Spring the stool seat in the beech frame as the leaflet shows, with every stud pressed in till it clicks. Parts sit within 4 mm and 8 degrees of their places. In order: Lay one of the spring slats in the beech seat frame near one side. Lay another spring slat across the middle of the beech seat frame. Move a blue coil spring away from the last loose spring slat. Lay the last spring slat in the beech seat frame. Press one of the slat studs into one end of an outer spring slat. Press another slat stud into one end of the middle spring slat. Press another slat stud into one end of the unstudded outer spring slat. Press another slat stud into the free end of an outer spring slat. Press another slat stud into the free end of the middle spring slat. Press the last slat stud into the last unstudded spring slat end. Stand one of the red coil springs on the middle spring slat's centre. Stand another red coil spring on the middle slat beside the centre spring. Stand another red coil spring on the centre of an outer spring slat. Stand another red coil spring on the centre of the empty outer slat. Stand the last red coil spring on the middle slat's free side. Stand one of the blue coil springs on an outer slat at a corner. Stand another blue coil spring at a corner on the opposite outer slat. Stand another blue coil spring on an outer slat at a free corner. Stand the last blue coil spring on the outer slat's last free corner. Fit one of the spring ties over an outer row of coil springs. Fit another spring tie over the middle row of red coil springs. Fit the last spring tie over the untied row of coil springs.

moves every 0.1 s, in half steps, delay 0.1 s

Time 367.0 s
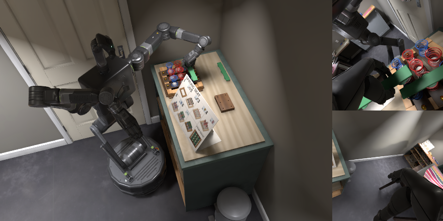C552 R430783445500600500574500433096t515488623i521606624m504606625r487607622l472604602e332729458 L510840615501600497597500524027t515474624i524432625m506432625r490458556l478458551e470794652

L430456599e406430537
L432490593498502499500e412426524
L439534583e427426510
L457572562e462452500
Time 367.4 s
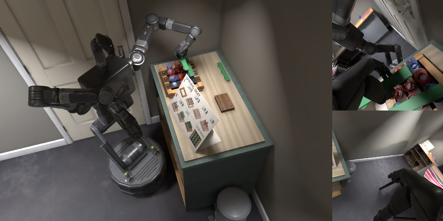C552 R430783446500600500574500433096t515488623i521606624m504606625r487607622l472604602e333729458 L496835634502600496597499523027t515474624i524432625m506432625r490458556l478458551e452780660

L476588534499500502500e492488499
L491584514
L497568503
L498540499
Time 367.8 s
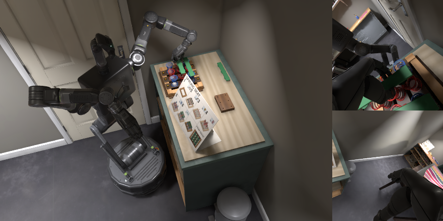C552 R430783446500600500574500433096t515488623i521606624m504606625r487607622l472604602e333728458 L492852641501600496597500523027t515474624i524432625m506432625r490458556l478458551e449775660

L497514497
hold
L499496496
hold
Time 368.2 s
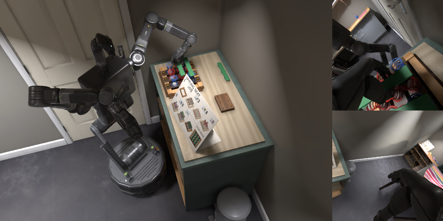C552 R430783446500600500574500433096t515488623i521606624m504606625r487607622l472604602e333729458 L491856641501600496597500523027t515474624i524432625m506432625r490458556l478458551e450776660

hold
hold
L503498497
L504498495
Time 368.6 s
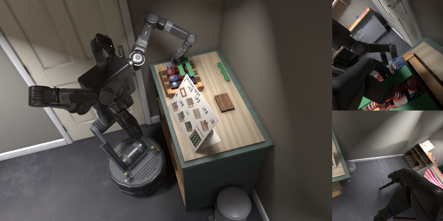C552 R430783446500600500574500433096t515488623i521606624m504606625r487607622l472604602e333729458 L492856641501600496597500523027t515474624i524432625m506432625r490458556l478458551e450776659

L502498494
hold
hold
hold
L501506498
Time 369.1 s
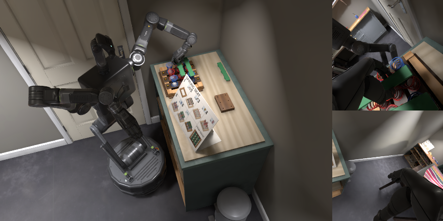C552 R430783446500600500574500433096t515488623i521606624m504606625r487607622l472604602e333729458 L492856641501600496597500523027t515474624i524432625m506432625r490458556l478458551e450776659

L501514498
L503518497
L501518496
L501516498
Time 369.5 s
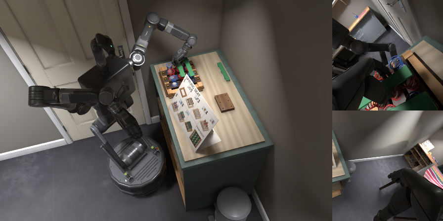C552 R430783446500600500574500433096t515488623i521606624m504606625r487607622l472604602e333729458 L492859641501600496597500523027t515474624i524432625m506432625r490458556l478458551e451777659

L501514498501500498500
L499510497
L499508496
hold
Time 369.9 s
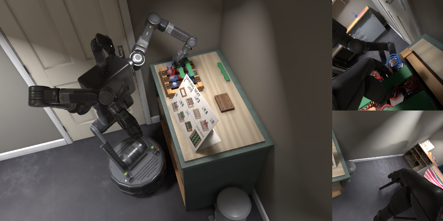C552 R430783446500600500574500433096t515488623i521606624m504606625r487607622l472604602e333729458 L492862641501600496597500523027t515474624i524432625m506432625r490458556l478458551e452778659

hold
L501498498
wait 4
L499498497
hold
hold
Lt501491498i499505499m500505498
Lt500499500i500500501m500501500
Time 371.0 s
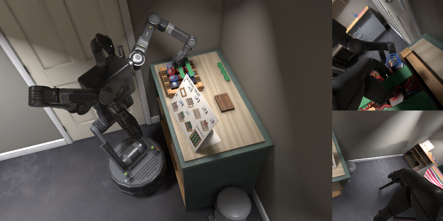C552 R430783446500600500574500433096t515488623i521606624m504606625r487607622l472604602e333729458 L492863641501600496597500523027t515474624i524432625m506432625r490458556l478458551e452778659

Lt500501500i500499500m500499500
Lt500501500i500498500m500498500
Lt500501500i500498500m500498500
Lt500502500i500497500m500497500
Lt500506500i500494500m500494500r500500503l500501503
Lr500501504
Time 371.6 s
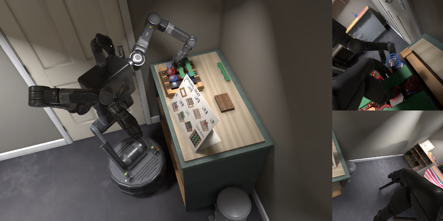C552 R430783446500600500574500433096t515488623i521606624m504606625r487607622l472604602e333729458 L492863641501600496597500523033t515477624i524429626m506429625r490458556l478458551e452778659

Lr500503504l501502506
Lr500501505l500501504
L501496498l500500503
L501494498r500499503l500500502
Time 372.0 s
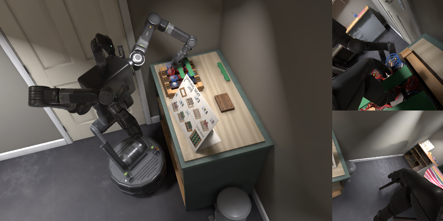C552 R430783446500600500574500433096t515488623i521606624m504606625r487607622l472604602e333729458 L492863641501600496597500523043t515482624i524424625m506424625r490460560l478460555e452778659

L503482499500498500500r500500502
L505466497500492500500r500500502
L521456500500478500500l501500501
L543460503500462500500r500500501
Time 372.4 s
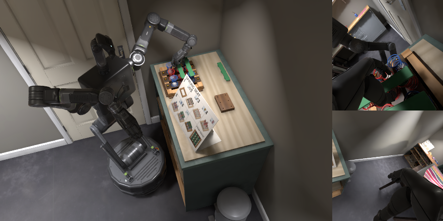C552 R430783446500600500574500433096t515488623i521606624m504606625r487607622l472604602e333729458 L493860641501600496597500525043t515482624i524424625m506424625r490459565l478460558e451777659

L563470508500452500500
L571480508500450500500l500501501
L569486508502448501500
L567488507502448501500
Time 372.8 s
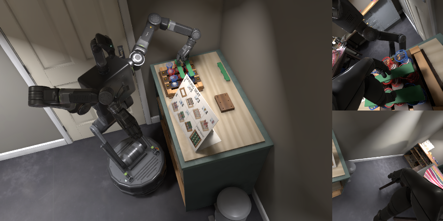C552 R430783446500600500574500433096t515488623i521606624m504606625r487607622l472604602e333729458 L501854642502600496588500548043t515482624i524424625m506424625r490459566l479460559e455779658

L563490506502448501500
L561492507500448500500
L559492507501448498500
L559492507501448498500
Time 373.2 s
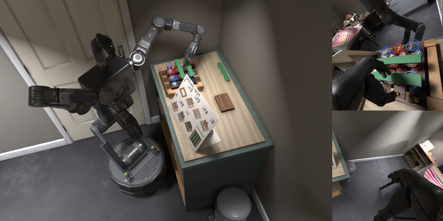C552 R430783446500600500574500433096t515488623i521606624m504606625r487607622l472604602e333729458 L516852645502600498562500579043t515482624i524424625m506424625r490460566l479461560e461783656

L557492506500448500500
L555494505500448500500
L555494505502448501500
L555492505503448499500
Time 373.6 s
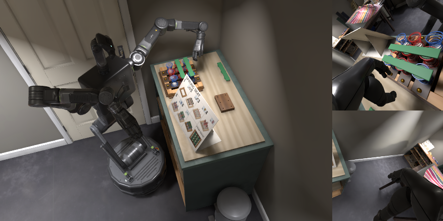C552 R430783446500600500574500433096t515488623i521606624m504606625r487607622l472604602e333729458 L527851647502600498530501595043t515482624i524424625m506424625r490460566l479461560e465786655

L553492507503448499500
L553492507501448498500
L551494504500448500500
L553492505500448500500
